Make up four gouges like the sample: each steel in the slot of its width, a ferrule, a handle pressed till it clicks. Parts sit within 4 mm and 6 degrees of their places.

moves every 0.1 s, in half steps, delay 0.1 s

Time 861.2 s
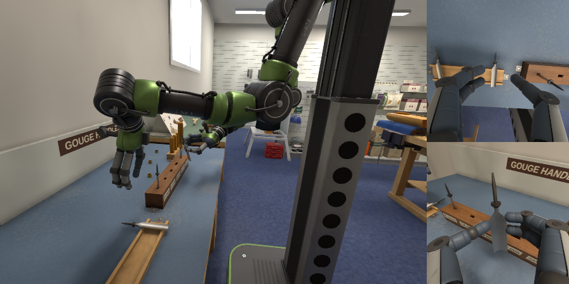C516 R471563450407528476470483594021t500481628i512519630m488519630e593511506 L447561371491600502511499599044t500531646i512470647m488470647e532508380

R471432526477534528500
R469428530479536526500
R467430533479536522500
R466436534482534519500
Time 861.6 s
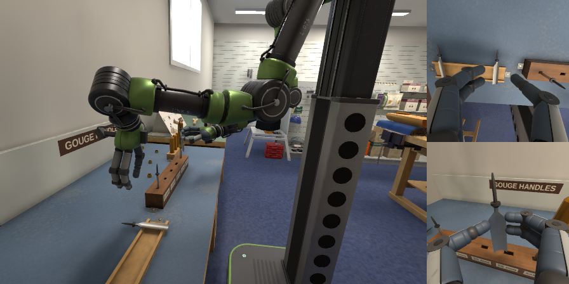C516 R465550456401510495494493600021t500480629i512519630m488519630e593511508 L447561371493600501511500599044t500531646i512470647m488470647e532508380

R468448534485528514500
R473460530489522512500
R482474522493514507500
hold
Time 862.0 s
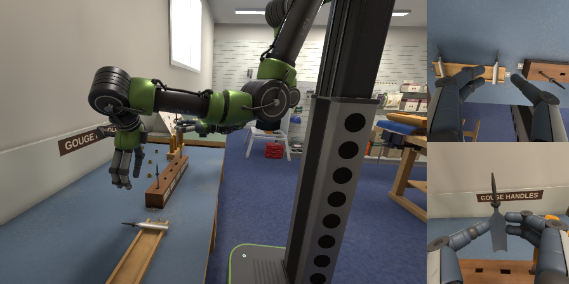C516 R460544460400505506506499600021t500480629i512519630m488519630e591511507 L447561371492600501511500599044t500531646i512470647m488470647e531508380

hold
hold
hold
L503500500
R503508500e500508500 L502508501e500508500
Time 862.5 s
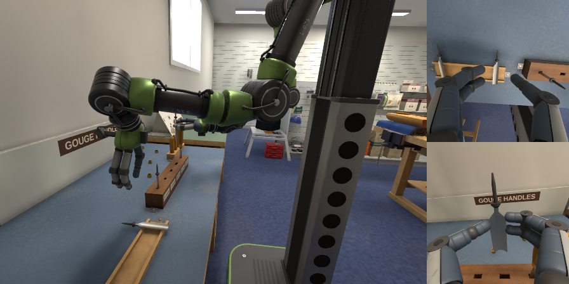C516 R460543461400504507507500600021t500480629i512519630m488519630e591511507 L447561371492600501511500599044t500531646i512470647m488470647e532508380

R503522500e500522500 L502522501e500522500
R503540500e500540500 L502538501e500540500
R502554501e498552499 L502554501e500550500
R502564501e497556498 L502564501e500556500
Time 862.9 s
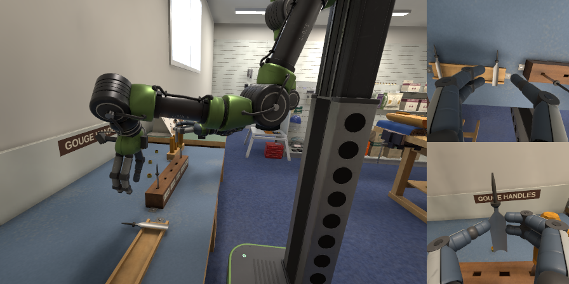C516 R460549460400504507507500600021t500480629i512519630m488519630e591516507 L447567371492600501511500599044t500531646i512470647m488470647e532513380

R502562501e497556498 L502562501e500556500
R503558500e498556499 L503558500e500556500
R503554500e500556500 L503554500e500556500
R504556501e500556500 L503554500e500556500
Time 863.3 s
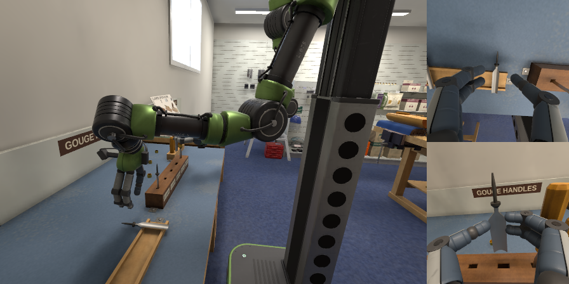C516 R460559461400504507507500600021t500480629i512519630m488519630e590526507 L447577371492600501511500599044t500531646i512470647m488470647e532522380

R504556501e500556500 L502554501e500556500
R502552501e500556500 L502550501e500556500
R502540501e503554502 L502540501e500554500
R502522501e503538502 Le500538500
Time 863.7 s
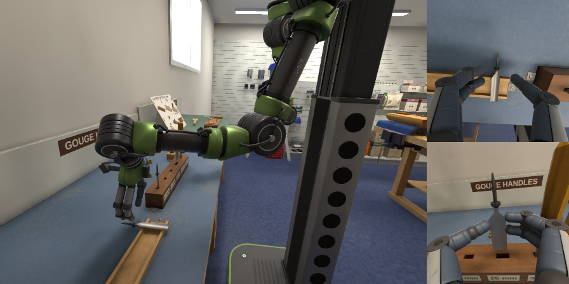C516 R460568461400504507507500600021t500480629i512519630m488519630e591535507 L447586371492600501511500599044t500531646i512470647m488470647e532531380

hold
hold
L502500501
hold
hold
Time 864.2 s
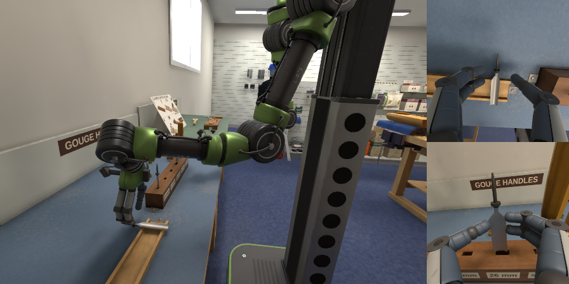C516 R460569461400504507507500600021t500480629i512519630m488519630e591537507 L447587371492600501511500599044t500531646i512470647m488470647e532534380

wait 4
R502500501
R500502503500502503500
R500504503
R500504503502504504500
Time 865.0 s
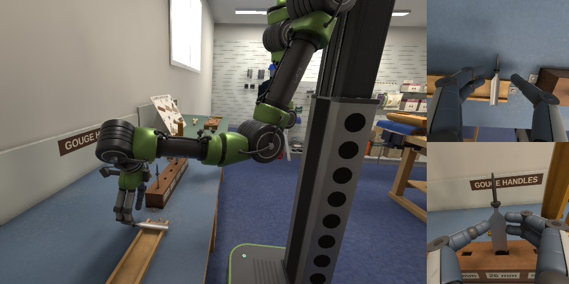C516 R460569461400503507507500600021t500480629i512519630m488519630e591537507 L447587371492600501511500599044t500531646i512470647m488470647e532534380

R500504503
R502506501
R502510501
R503514500
